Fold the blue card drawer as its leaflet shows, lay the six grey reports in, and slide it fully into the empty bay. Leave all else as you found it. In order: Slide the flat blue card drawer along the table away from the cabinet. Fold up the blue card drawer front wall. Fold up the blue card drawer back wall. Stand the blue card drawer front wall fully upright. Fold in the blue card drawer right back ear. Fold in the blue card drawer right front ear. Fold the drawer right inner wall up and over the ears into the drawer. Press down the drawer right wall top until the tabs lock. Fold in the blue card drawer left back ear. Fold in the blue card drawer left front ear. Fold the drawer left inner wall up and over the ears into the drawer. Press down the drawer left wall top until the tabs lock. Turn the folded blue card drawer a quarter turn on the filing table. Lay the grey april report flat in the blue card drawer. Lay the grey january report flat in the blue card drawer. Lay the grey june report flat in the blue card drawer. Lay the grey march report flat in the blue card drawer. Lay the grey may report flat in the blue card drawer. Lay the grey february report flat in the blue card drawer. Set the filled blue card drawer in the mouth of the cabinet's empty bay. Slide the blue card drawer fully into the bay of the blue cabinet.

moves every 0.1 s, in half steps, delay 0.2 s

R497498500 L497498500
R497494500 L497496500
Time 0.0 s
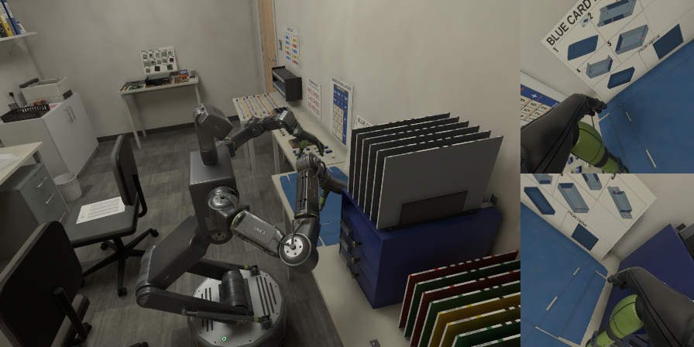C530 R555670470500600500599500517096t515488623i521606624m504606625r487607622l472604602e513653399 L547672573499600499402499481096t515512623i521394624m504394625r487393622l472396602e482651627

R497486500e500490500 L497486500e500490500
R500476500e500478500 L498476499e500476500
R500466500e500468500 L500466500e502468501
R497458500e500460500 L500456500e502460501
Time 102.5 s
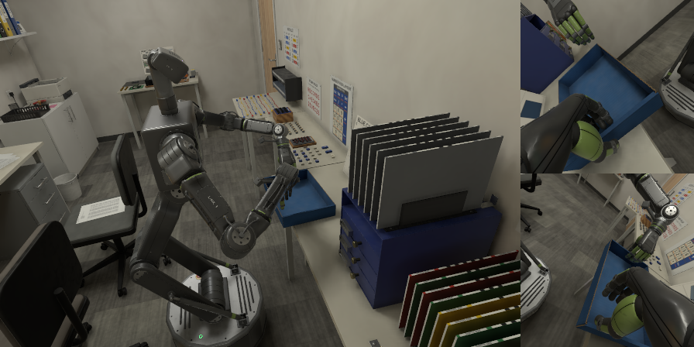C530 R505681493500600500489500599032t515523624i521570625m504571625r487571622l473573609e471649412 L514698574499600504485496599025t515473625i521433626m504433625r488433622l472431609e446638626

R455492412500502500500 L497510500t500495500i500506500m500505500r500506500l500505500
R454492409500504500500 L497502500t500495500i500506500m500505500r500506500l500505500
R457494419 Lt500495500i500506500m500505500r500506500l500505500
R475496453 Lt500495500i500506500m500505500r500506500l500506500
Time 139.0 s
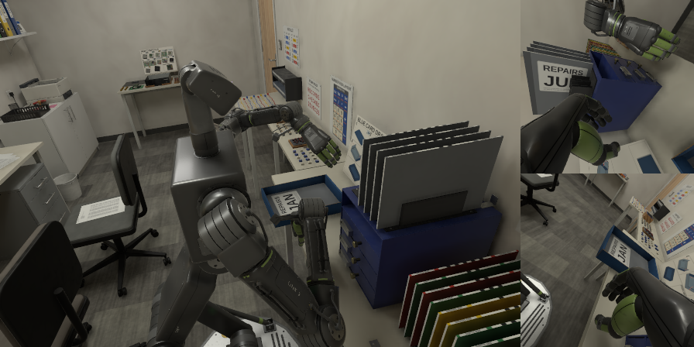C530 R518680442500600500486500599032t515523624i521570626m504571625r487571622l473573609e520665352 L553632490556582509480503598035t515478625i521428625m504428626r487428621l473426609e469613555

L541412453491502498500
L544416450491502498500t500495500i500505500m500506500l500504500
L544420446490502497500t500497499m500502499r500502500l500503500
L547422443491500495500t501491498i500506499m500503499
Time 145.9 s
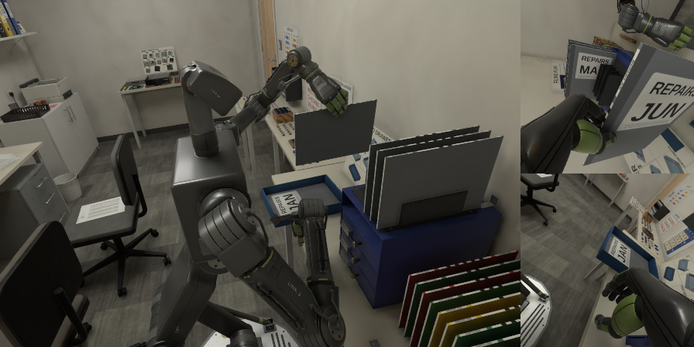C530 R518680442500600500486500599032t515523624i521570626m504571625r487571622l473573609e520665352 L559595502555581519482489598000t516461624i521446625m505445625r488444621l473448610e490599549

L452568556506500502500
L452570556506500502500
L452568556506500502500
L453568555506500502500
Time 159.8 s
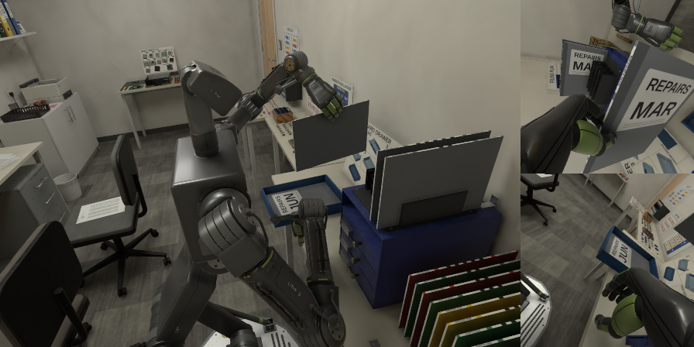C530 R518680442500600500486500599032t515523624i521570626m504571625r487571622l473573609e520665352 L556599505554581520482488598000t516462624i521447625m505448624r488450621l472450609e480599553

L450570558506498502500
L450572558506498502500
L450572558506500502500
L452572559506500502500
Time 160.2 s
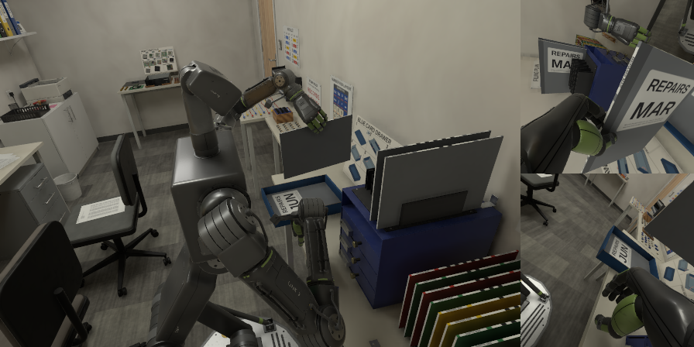C530 R518680442500600500486500599032t515523624i521570626m504571625r487571622l473573609e520665352 L545616519553581524482484597000t516462624i521447625m505448624r488450621l472450609e456602557

L452572559506500502500
L452572556506500502500e433478481
L454566553
L471538534t497484494i499509497m500503499
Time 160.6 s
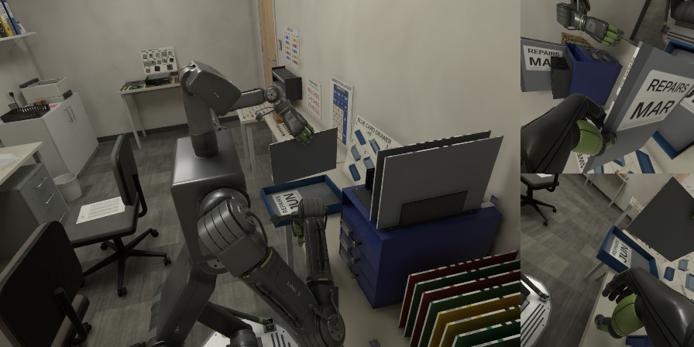C530 R518680442500600500486500599032t515523624i521570626m504571625r487571622l473573609e520665352 L535633533552581528481479596000t516462624i521447625m505448624r488450621l472450609e435596554

L488510509502500501500
hold
hold
hold
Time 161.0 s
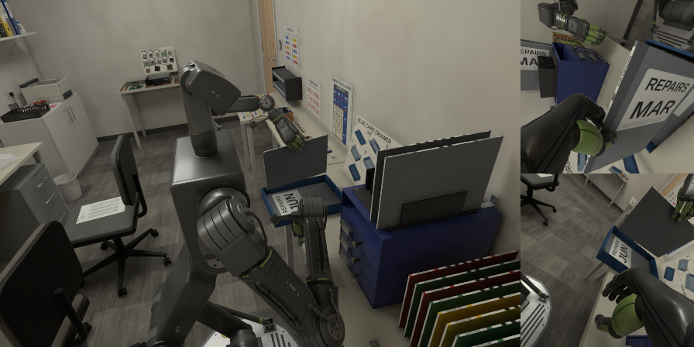C530 R518680442500600500486500599032t515523624i521570626m504571625r487571622l473573609e520665352 L528643542552580529481477596000t516462624i521446625m504448625r488450621l472450609e428594552

hold
L500496497
L501496496
hold
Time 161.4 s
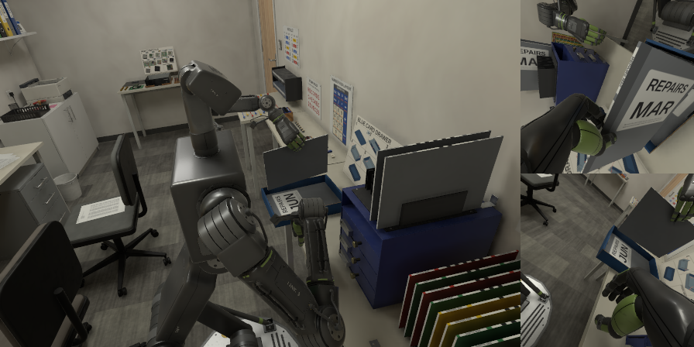C530 R518680442500600500486500599032t515523624i521570626m504571625r487571622l473573609e520665352 L528643541552580530481477595000t516462624i521446625m504448625r488450621l472450609e428594552

hold
hold
L499498502503508510500
L501500506503514515500
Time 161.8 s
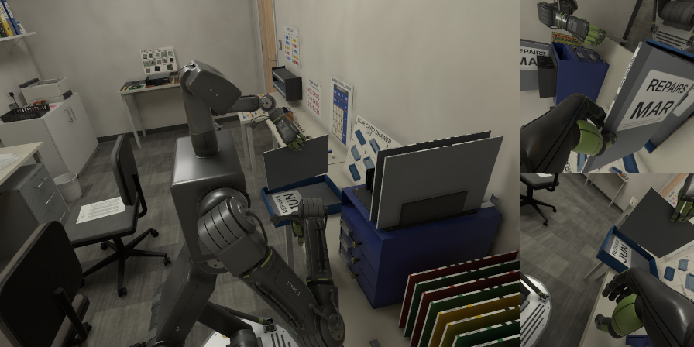C530 R518680442500600500486500599032t515523624i521570626m504571625r487571622l473573609e520665352 L528643541552580530481477595000t516462624i521446625m504448625r488450621l472450609e428594552

L502504504503510510500
L500512500502502504500
L497528498503500502500
L497540498504500501500
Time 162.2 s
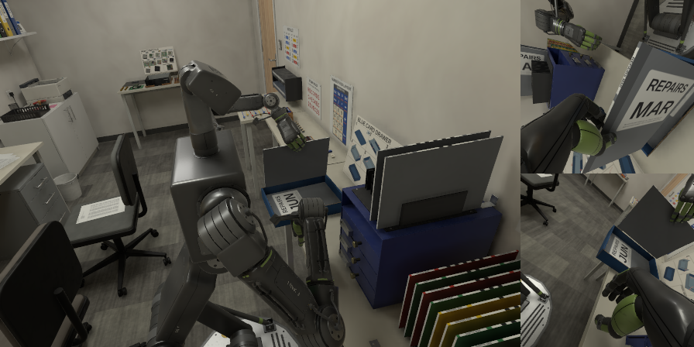C530 R518680442500600500486500599032t515523624i521570626m504571625r487571622l473573609e520665352 L529644542548583527490474596000t516462624i521446626m504448625r488450621l472450609e432596554

L497542500506500499500
L496540505504500501500
L497530508504500501500
L497520508504500501500t498488496i499508497m500503499r500501500
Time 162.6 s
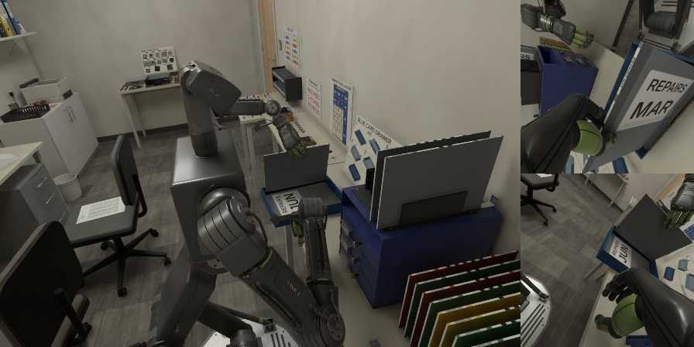C530 R518680442500600500486500599032t515523624i521570626m504571625r487571622l473573609e520665352 L528653543547583530490472595000t516462624i521446626m504448625r488450621l472450609e433596554

L498506503t499496499i500503499m500501500r500501500
Lt500501500i500499500m500499500r500499500l500499500
Lt500503500i500496500m500496500r500496500l500496500
Lt500504500i500495500m500494500r500494500l500495500
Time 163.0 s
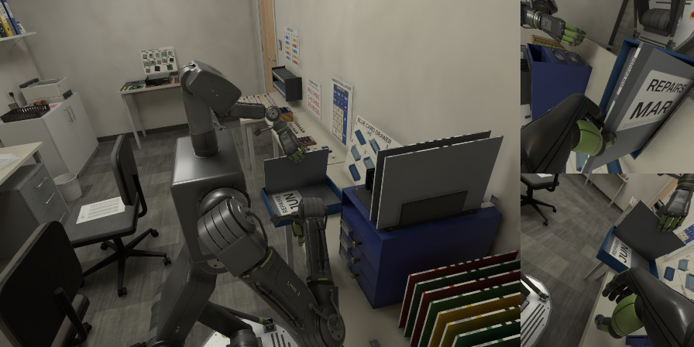C530 R518680442500600500486500599032t515523624i521570626m504571625r487571622l473573609e520665352 L528658545547583532490469595001t515463624i521446626m504448625r488450622l472450609e434596554

Lt500517499i500481499m500487499r500480500l499482500
Lt500513500i500484500m500487500l500481500
Li500489500m500487501r500487500
Li500498500r500494500l501492500
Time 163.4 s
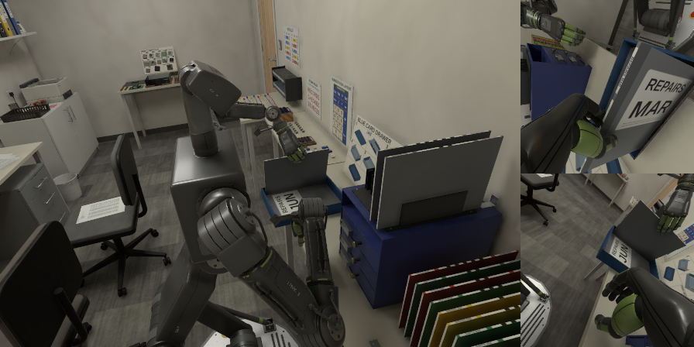C530 R518680442500600500486500599032t515523624i521570626m504571625r487571622l473573609e520665352 L528658545546583532490469595014t515469625i521439626m504441625r488442622l472443609e434596554

Lm500495500
Lm500498500
Lm499500500
L498498496m500501500
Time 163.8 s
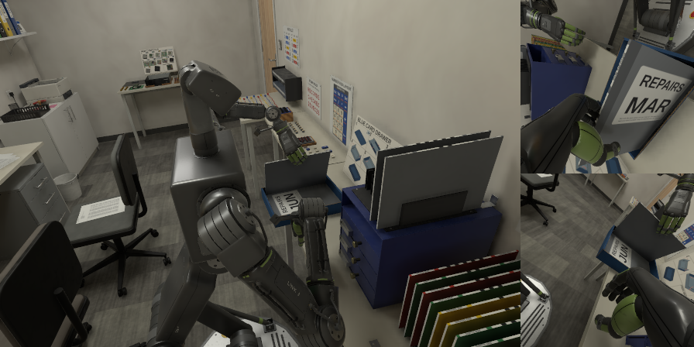C530 R518680442500600500486500599032t515523624i521570626m504571625r487571622l473573609e520665352 L528658545546583532490469595035t515478624i521428625m504428625r488428622l473426609e434596554

L500500490498494493500i500501500
L501502483494488488500
L499502479493488487500
L500504477493488489500
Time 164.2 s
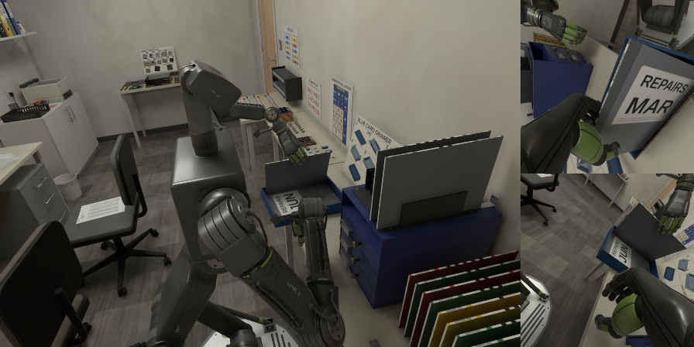C530 R518680442500600500486500599032t515523624i521570626m504571625r487571622l473573609e520665352 L528658544548582532486471595035t515479624i521428625m504428625r488428622l473426609e433595554

L507516462495494494500
L513528444498498496500
L515536435
L513542437
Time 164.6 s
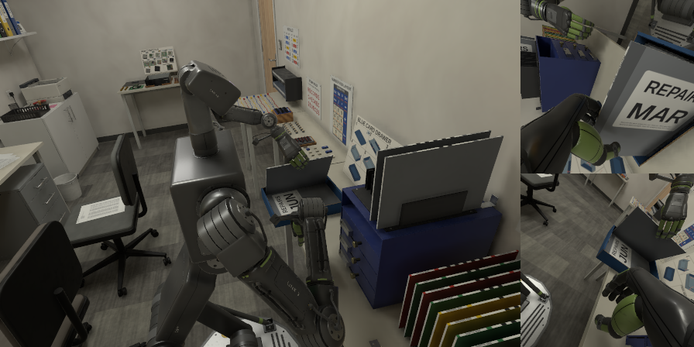C530 R518680442500600500486500599032t515523624i521570626m504571625r487571622l473573609e520665352 L529661537551580532478476595035t515479624i521429625m504428625r488427622l473426609e431594553

L512550441r500501500
L512554446
L508554451
L509552456
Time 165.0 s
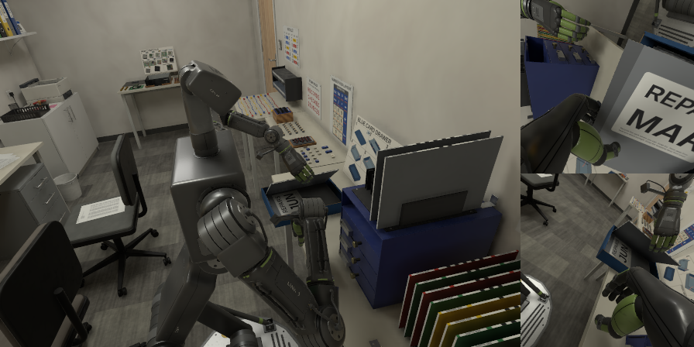C530 R518680442500600500486500599032t515523624i521570626m504571625r487571622l473573609e520665352 L533672524551580532478476594035t515479624i521429625m504428625r488427622l473426609e439599555

L507554458r500502500
L508554461
L507540465
L505520471t500499500
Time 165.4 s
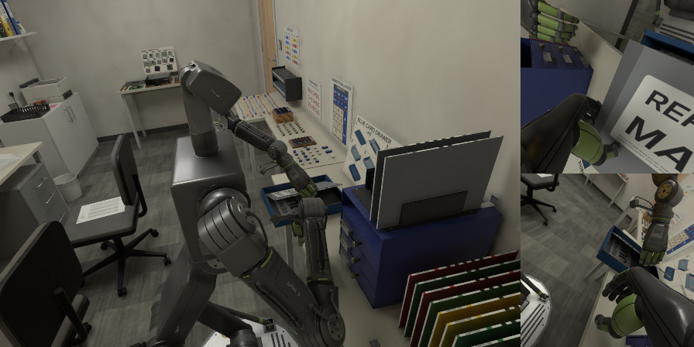C530 R518680442500600500486500599032t515523624i521570626m504571625r487571622l473573609e520665352 L535685514551580532478476595035t515479624i521429625m504428625r488428622l473426609e448607557

L504506472
L503498477
L501476483r500499500
L501454488
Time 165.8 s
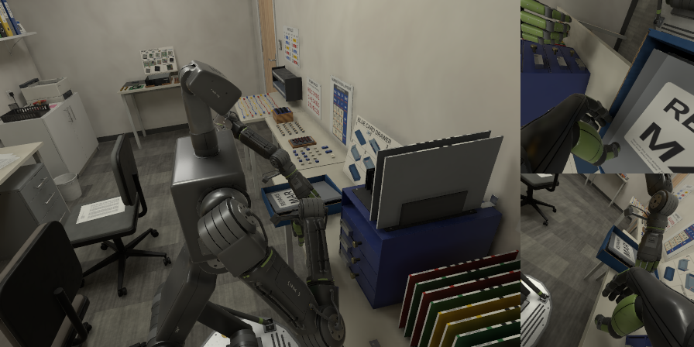C530 R518680442500600500486500599032t515523624i521570626m504571625r487571622l473573609e520665352 L536690508551580532478476595035t515479625i521428625m504428625r488429622l473426609e454613556

L503438490496500499500
L507428485491500498500
L508424483487500497500
L511420483485500496500
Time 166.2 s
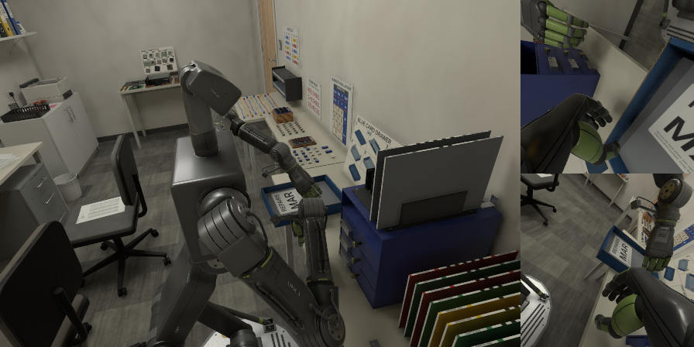C530 R518680442500600500486500599032t515523624i521570626m504571625r487571622l473573609e520665352 L537680506552580530478479595035t515478625i521429625m504428625r488428622l473426609e453611557

L513418483484500495500
L511424483485500496500
L506452489491500498500
hold
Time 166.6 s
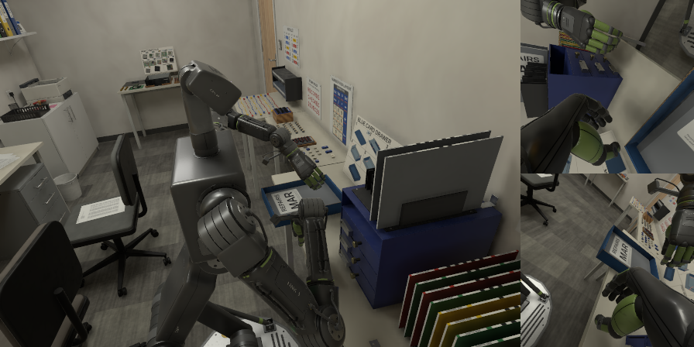C530 R518680442500600500486500599032t515523624i521570626m504571625r487571622l473573609e520665352 L540662502554582521477491597035t515478625i521429625m504428625r488428622l473426609e451606557

L500498497
hold
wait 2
L516458482496502499500
L534420466492502497500
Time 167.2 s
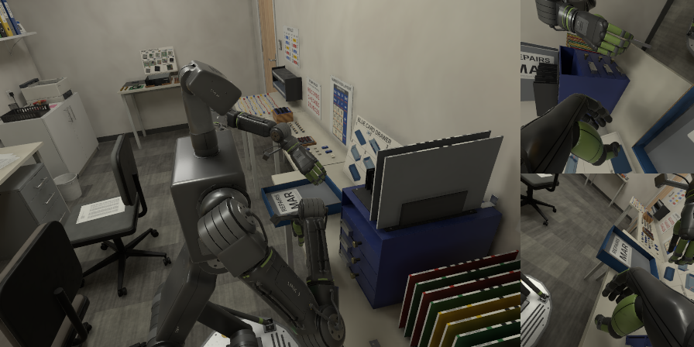C530 R518680442500600500486500599032t515523624i521570626m504571625r487571622l473573609e520665352 L541658501554582519477493597035t515478625i521429625m504428625r488428622l473426609e450605557

L541408461492502497500
L541408461491504498500e562500498
L539406459491504498500
L539406459491502498500
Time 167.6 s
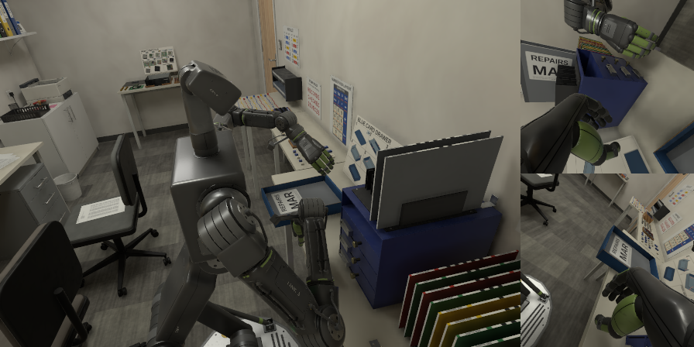C530 R518680442500600500486500599032t515523624i521570626m504571625r487571622l473573609e520665352 L548642494556582513479499598035t515478625i521429625m504428625r488428622l473426609e458607557

L539408459491502498500
L539408459491504498500t500494500i500505500m500505500r500506500l500504500
L540412455492502497500
L540418448492502497500i500505500m500505500l500504500e576474473
